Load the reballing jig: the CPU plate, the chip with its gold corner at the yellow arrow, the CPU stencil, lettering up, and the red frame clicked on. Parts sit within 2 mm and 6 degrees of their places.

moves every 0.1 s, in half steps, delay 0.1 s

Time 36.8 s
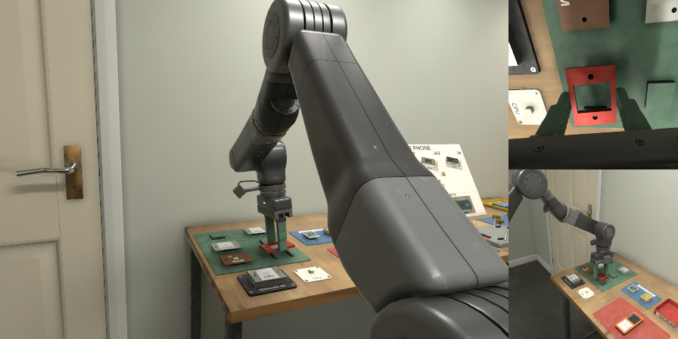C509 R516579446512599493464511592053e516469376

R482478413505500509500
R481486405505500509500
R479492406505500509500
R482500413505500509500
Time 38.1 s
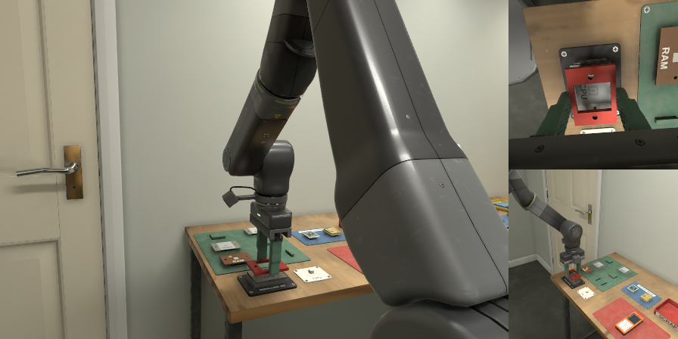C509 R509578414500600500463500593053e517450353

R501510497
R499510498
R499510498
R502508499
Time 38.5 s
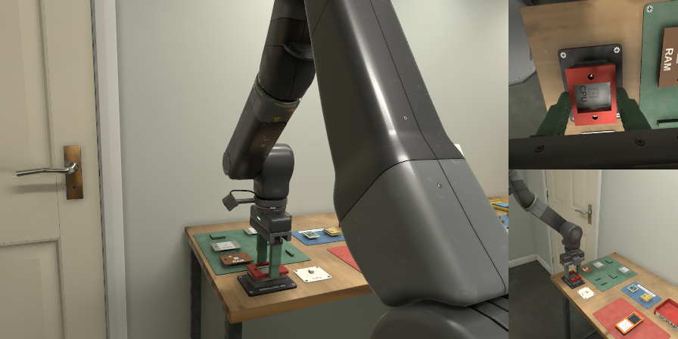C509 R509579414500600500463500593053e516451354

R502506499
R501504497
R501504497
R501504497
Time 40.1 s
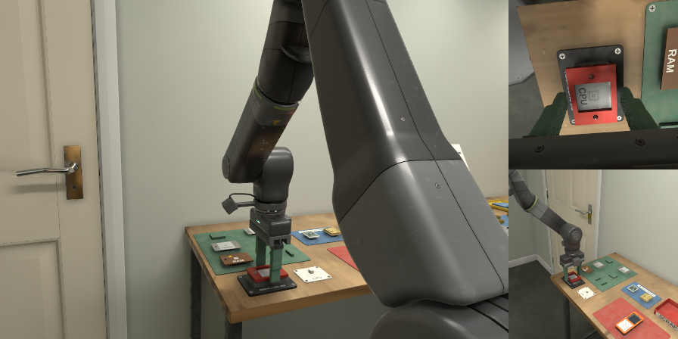C509 R509581414500600500463500593063e516451355

R500488500
R501474497
R501456497
R501440497
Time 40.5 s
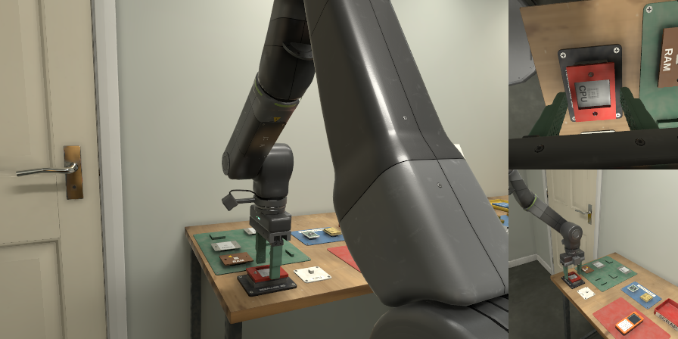C509 R509578414500600500463500593063e517450353

R500430500
R500432500
R501442497
R501460497
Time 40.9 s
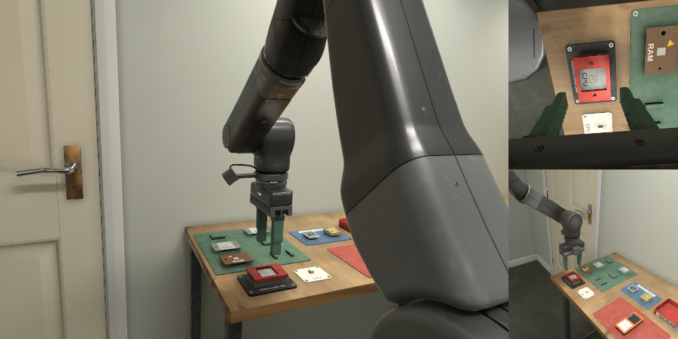C509 R509565414500600500463500593063e520445345

R500476500
R500490500
R501496497
hold
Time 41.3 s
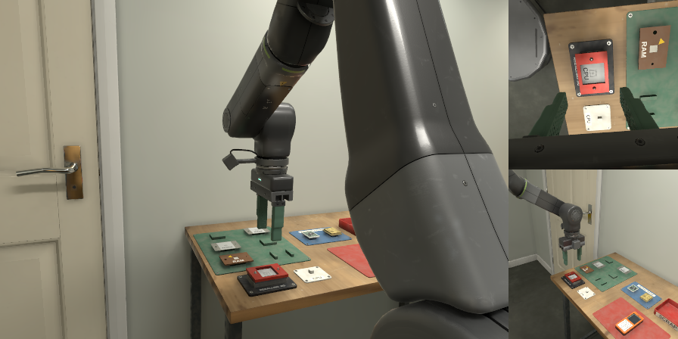C509 R509559414500600500463500593063e521443342

hold
hold
hold
hold
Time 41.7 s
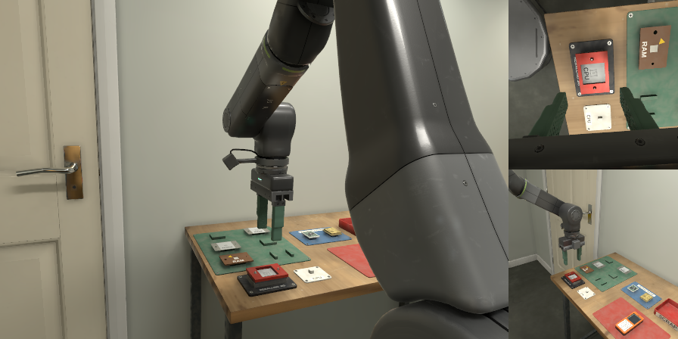C509 R509559414500600500463500593063e522443342

hold
hold
hold
hold
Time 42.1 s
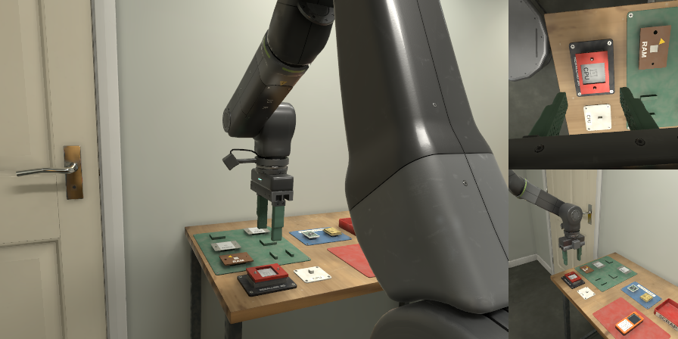C509 R509559414500600500463500593063e522443342

done
